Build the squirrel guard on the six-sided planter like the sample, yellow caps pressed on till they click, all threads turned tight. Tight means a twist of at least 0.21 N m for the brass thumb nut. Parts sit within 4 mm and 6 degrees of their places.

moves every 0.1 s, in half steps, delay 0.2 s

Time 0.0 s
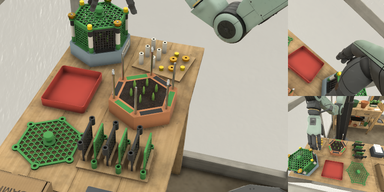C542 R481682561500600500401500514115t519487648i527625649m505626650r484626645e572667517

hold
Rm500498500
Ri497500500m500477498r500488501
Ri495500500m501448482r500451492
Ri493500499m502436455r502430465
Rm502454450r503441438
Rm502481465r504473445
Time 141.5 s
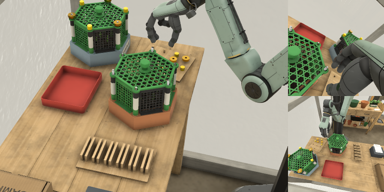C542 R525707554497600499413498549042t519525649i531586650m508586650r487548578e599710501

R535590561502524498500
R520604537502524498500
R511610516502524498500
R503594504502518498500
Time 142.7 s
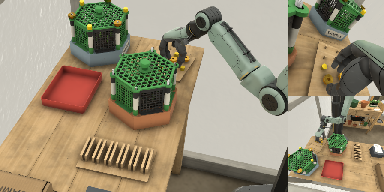C542 R536744574500600500432500574041t519526649i531587650m508586650r487548580e611716493

R500514500t500502500i500498500m500498500
R502528500t500504499i500499500r500500499
R502534500t500501500m500499500r499500500
R500532500t500501500m500499500r499500500
R500520500t501504499i499498500m500498499r500500499
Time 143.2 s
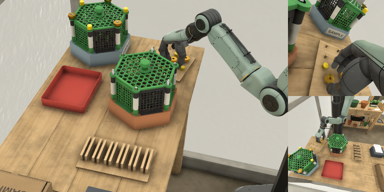C542 R536747574500600500432500574038t519528649i531585650m508585650r487548580e612716492

Rt500499500i500501500m500499500r501500500
Rt500499500i500499500m500501500
Rr500500501
Rm500499500
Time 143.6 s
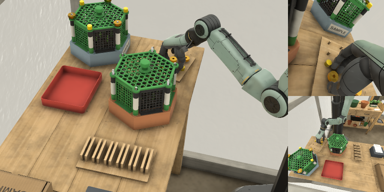C542 R536752574500600500432500574035t519530648i531585650m508583649r487548579e613717491

Rt500504500i500496500m500495500
hold
Ri500496500m500495500
Rt500503500i500496500m500495500
Ri500496500m500495500
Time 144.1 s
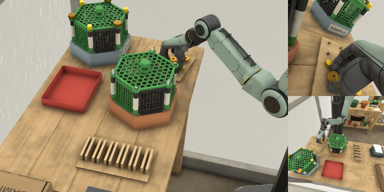C542 R536752574500600500432500574029t519532648i531581650m508580650r487548580e613717491

Rt500503500i500496500m500495500
Rt500503500i500496500m500495500
Rt500499500i500501500m500499500
Rt500504499i499499500m500499499r500500499
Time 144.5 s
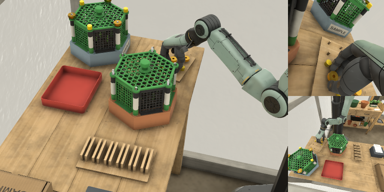C542 R536752574500600500432500574023t520533648i531577650m508574650r487548580e613717491

Rt501510498i499497499m500497498r500500496
Rt501513497i499494499m500495498
Rm500495498r500500496
Rt501512497i499493498m500493498r500500497
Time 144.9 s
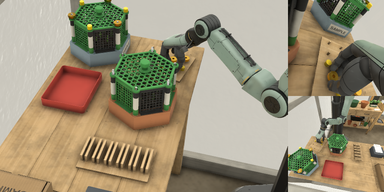C542 R536752574500600500432500574021t520535648i530577650m508574650r487548577e613717491

Rr500500497
Rr500501497
Rr500501497
hold
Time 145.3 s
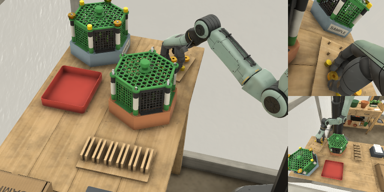C542 R536752574500600500432500574020t520535648i530576650m508573650r487548573e613717491

R500494500r500501497
R500484500e500484500
R500472500e500470500
R500462500r500501498e500462500
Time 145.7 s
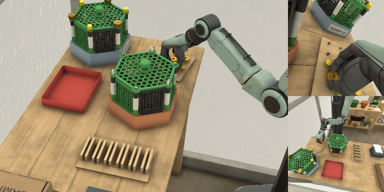C542 R536751574500600500432500574020t520535648i530576650m508573650r486550570e613717491

R502454500e500460500
R500448500e498458502
R500454500e498460500
R500460500e500460500
